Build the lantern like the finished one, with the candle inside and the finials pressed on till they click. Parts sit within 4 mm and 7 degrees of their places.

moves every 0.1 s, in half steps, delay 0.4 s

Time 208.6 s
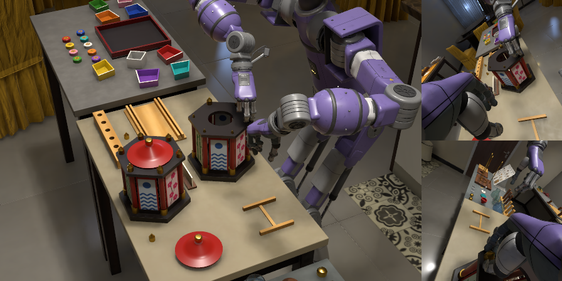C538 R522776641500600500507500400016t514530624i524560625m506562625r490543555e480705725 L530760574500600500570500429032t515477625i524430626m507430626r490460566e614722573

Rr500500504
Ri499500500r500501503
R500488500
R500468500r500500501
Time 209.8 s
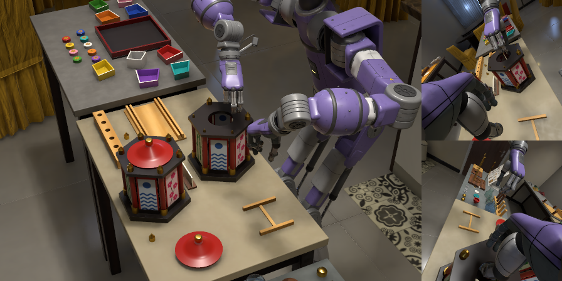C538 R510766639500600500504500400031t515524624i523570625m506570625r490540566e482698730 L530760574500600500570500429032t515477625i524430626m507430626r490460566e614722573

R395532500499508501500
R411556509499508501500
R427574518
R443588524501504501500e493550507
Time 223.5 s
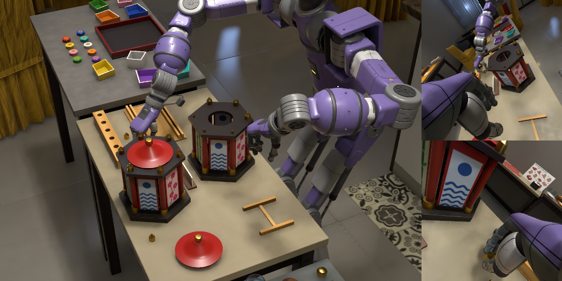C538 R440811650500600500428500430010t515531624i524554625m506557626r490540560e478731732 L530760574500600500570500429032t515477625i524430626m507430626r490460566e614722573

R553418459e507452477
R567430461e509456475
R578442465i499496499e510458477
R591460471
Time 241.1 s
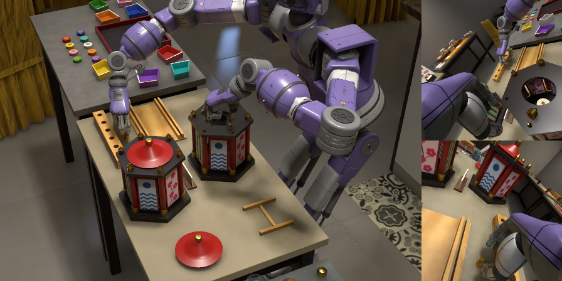C538 R419813676500600500507500400032t515523624i524570625m506570625r490540566e471735735 L504763610500600500594500465031t515476625i524430625m506430626r490459566e580723548

L565494407499534499500
L562494410500532497500
L550494427500526497500
L536498449499520499500
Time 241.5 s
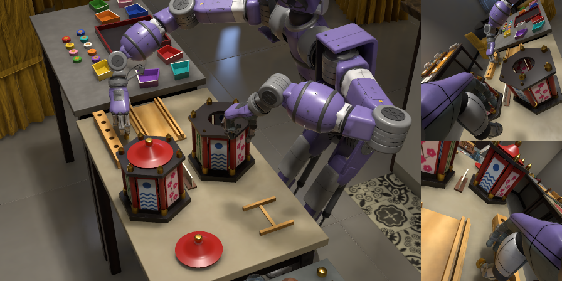C538 R419813676500600500507500400032t515523624i524570625m506570625r490540566e471735735 L516761592499600500585501447031t515476625i524430625m506430626r490459566e601723549

L518500474499512499500
hold
hold
hold
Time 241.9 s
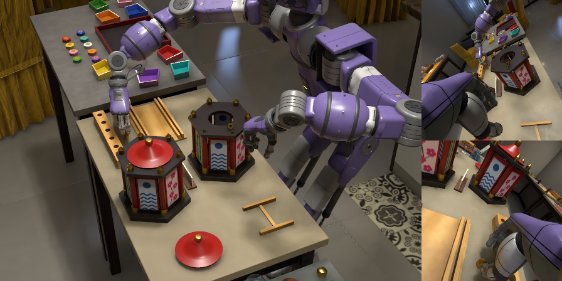C538 R419813676500600500507500400032t515523624i524570625m506570625r490540566e471735735 L529760575499600500571501430031t515476625i524430625m506430626r490459566e617721554

R497518500 L500500500
R496534502
R497544503
R499538501
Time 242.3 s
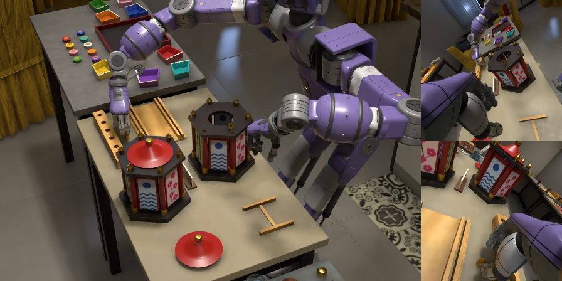C538 R419813676500600500507500400032t515523624i524570625m506570625r490540566e471735735 L530760574500600500570500428031t515476625i524430625m506430626r490459566e617721554

R500526500
hold
hold
hold
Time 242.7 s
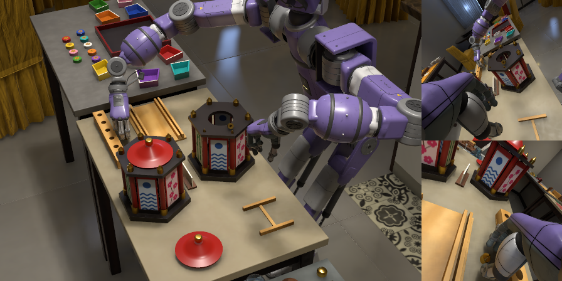C538 R418820677500600500507500400032t515523624i524570625m506570625r490540566e471739733 L530760573500600500570500428031t515476625i524430625m506430626r490459566e617721554

Rt500504500i500496500m500496500
hold
Rt500504500i500496500m500496500
Rt500503500i500496500m500496500
Rt500503500i500496500m500496500
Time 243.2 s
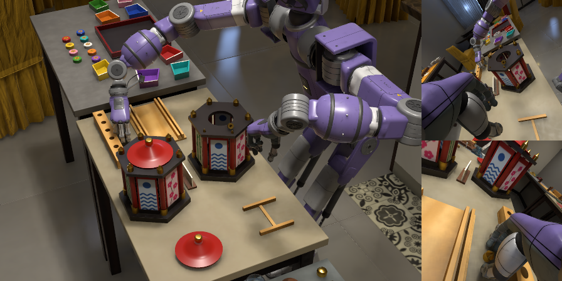C538 R418822677500600500507500400032t515523624i524570625m506570625r490540566e471741731 L530760573500600500570500428031t515476625i524430625m506430626r490459566e617721554

Rt500503500i500496500m500496500
Rt499504500i500496500m500496500
Ri500496500m500496500
Rt500504500i500495500m500495500
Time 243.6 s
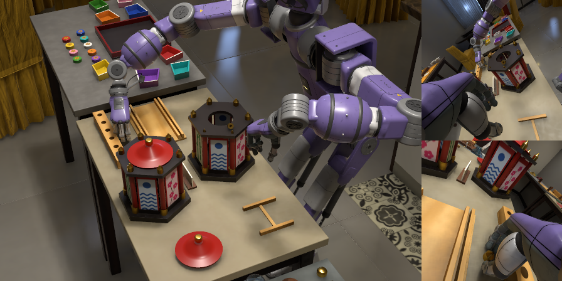C538 R418822677500600500507500400021t516528624i524564625m506564625r490540566e471741731 L530760573500600500570500428031t515476625i524430625m506430626r490459566e617721554

Rt500499500i500497500m500495500
Rt500501500i500499500m501500500
Rt501507498i499498499m500499499r500500499
Rt501511497i499497498m500498498r500500497
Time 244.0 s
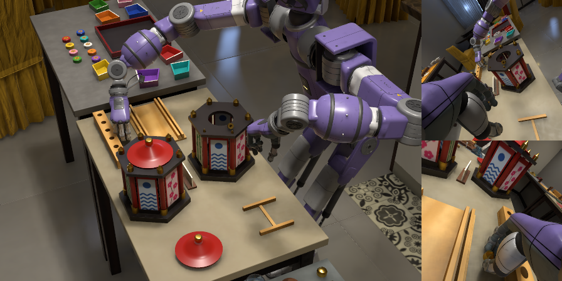C538 R418822677500600500507500400013t515532624i524559626m506559625r490540566e471741731 L530760573500600500570500428031t515476625i524430625m506430626r490459566e617721554

hold
R500490500i499495499m500496499r500500497
R501470499m500496499r500500497
R512446492
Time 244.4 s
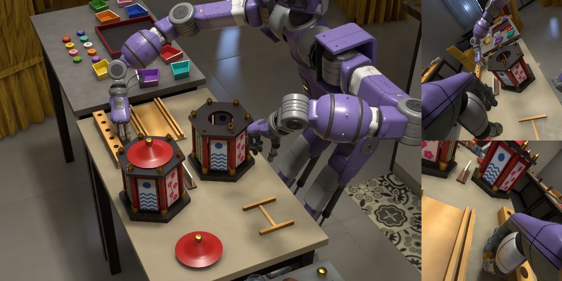C538 R418822677500600500507500400011t515532624i524559625m506559625r490540565e471741731 L530760574500600500570500428031t515476625i524430625m506430626r490459566e617721554

R530430479r500500497
R548420465
R560424457r500501497
R564428453
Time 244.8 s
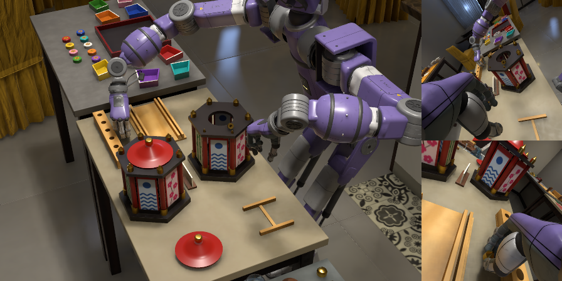C538 R419817676500600500507500400011t515533624i524559626m506558625r490541561e471739733 L530760573500600500570500428031t515476625i524430625m506430626r490459566e617721554

R565430451
R565430451r500501498e503448508
R565430451e503446503
R567436450e501450493
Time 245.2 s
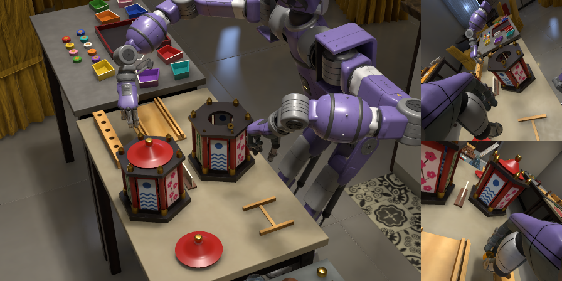C538 R429802669499600500507500400011t515533624i524559626m507558625r490541558e472728741 L530760573500600500570500428031t515476625i524430625m506430626r490459566e617721554

R571440448
R574444445
R574452445
R576458442e500448467
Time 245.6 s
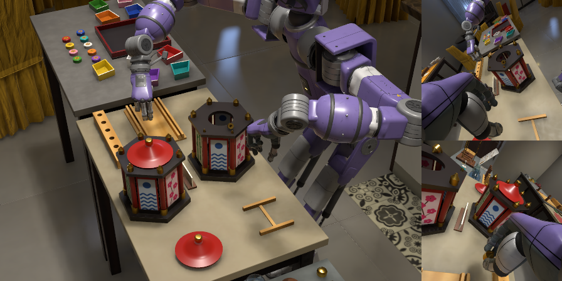C538 R443787659499600500507500400011t515533624i524559626m507558625r490542556e473718744 L530760573500600500570500428031t515476625i524430625m506430626r490459566e617721554

R581466441 Le500504497
R585470439
R583476441
R583478438e506444430
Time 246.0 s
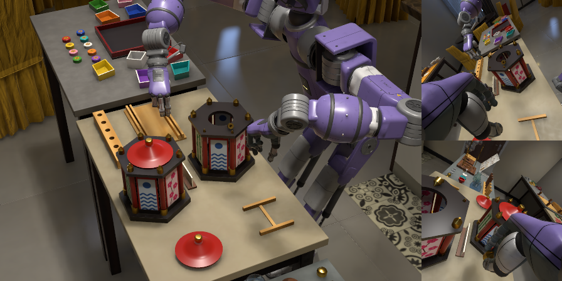C538 R459776647499600500507500400011t515533624i524559626m507558625r490542556e473708740 L530760574500600500570500428031t515476625i524430625m506430626r490459566e617721554

R582486439e510446423
R567500450e502478438
R540522471e494506462
R515530489e492516479
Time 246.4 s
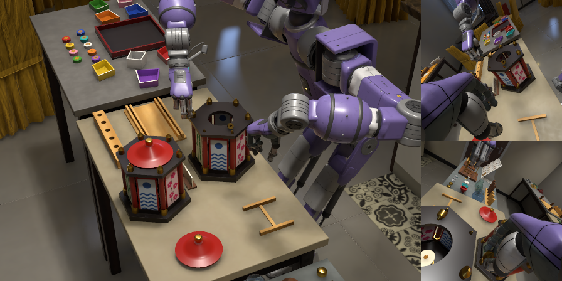C538 R479769633499600500507500400011t515533624i524559626m507558625r490542556e474694726 L530760574500600500570500428031t515476625i524430625m506430626r490459566e617722554

R504516498e495510493
Re499504499
hold
hold
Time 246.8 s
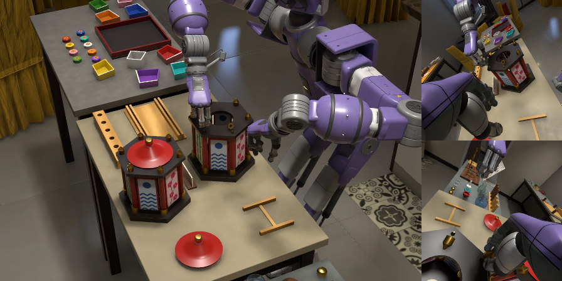C538 R488772625500600500507500400011t515533624i524559626m507558625r490542556e474692716 L530760573500600500570500428031t515476625i524430625m506430626r490459566e617722554

R496504499
R496508499
R499516499t500507498m499495497r499501500
R500520500
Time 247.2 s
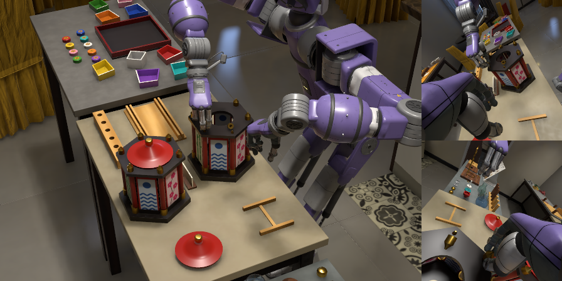C538 R489773625500600500507500400011t515533624i524559626m507558625r490542556e474692716 L530760573500600500570500428031t515476625i524430625m506430626r490459566e617721554

R500514500
Rt500508498m500497499
hold
hold
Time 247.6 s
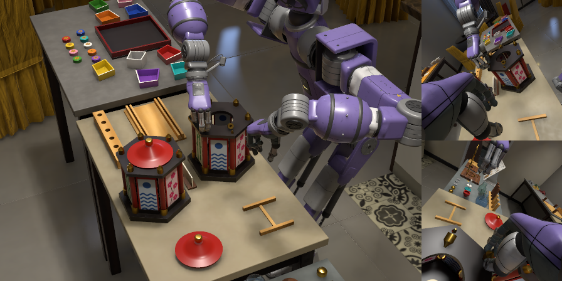C538 R488775625500600500507500400011t515533624i524559626m506558625r490543556e473693715 L530760573500600500570500428031t515476625i524430625m506430626r490459566e617722554

Rt500504499i500498499m500498499
Rt501500500i500499500m500499500
Rt500499500i500501500m500501500
Rt500498500i500502500m500502500
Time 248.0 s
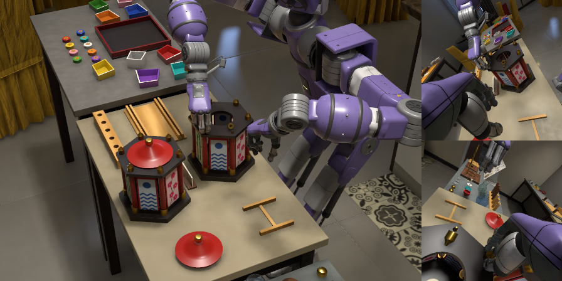C538 R488776625500600500507500400011t514532624i524558626m506558625r489543556e473694715 L530760574500600500570500428031t515476625i524430625m506430626r490459566e617722554

Rt500498500i500503500
Rt500498500i500503500m500503500
Rt500493500i500510500m500509500r500498504
Rt500494500m500509500r501497506
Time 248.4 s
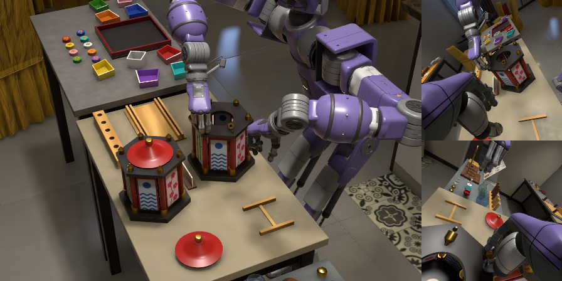C538 R488776625500600500507500400014t515530624i524560626m506559625r489543556e473694715 L530760573500600500570500428031t515476625i524430625m506430626r490459566e617722554

Rr501497507
Ri500502500r500499506
Rr500500504
hold
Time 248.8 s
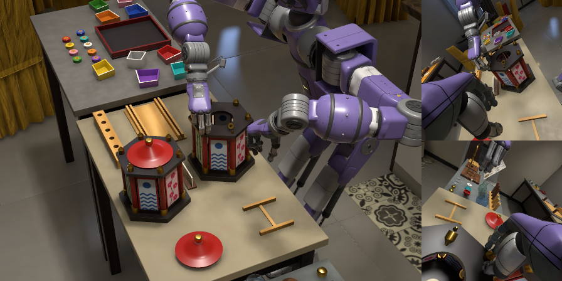C538 R488776625500600500507500400028t514525624i524568626m506567625r490541559e473694715 L530760573500600500570500428031t515476625i524430625m506430626r490459566e617722554

R500494500r500500501
R500484500
R500466500
R500452500
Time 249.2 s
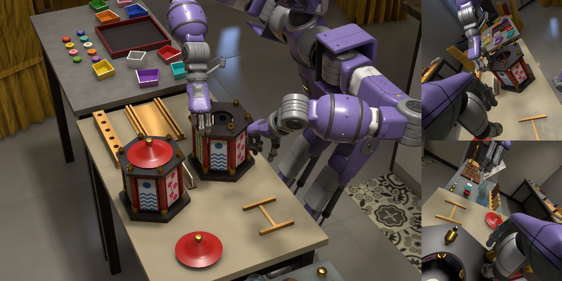C538 R488776625500600500507500400032t514523624i524570626m506569625r490540565e473694715 L530760573500600500570500428031t515476625i524430625m506430626r490459566e617722554

R500450500
R500458500e510480509
R500476500
R500488500
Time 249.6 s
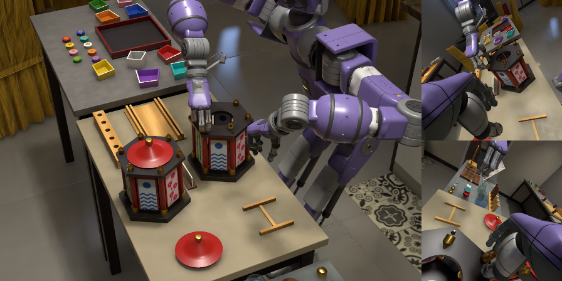C538 R488770625500600500507500400032t514523624i524570626m506569625r490540566e474692717 L530760573500600500570500428031t515476625i524430625m506430626r490459566e617722554

R500498500
hold
hold
B496499500
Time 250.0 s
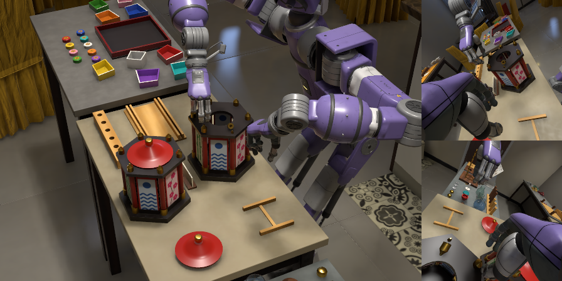C538 R488764625500600500507500400032t514523624i524570626m506569625r490540566e475689718 L530760573500600500570500428031t515476625i524430625m506430626r490459566e617722554

B484497500
B469495500
B455492499
B447491499
B448491499
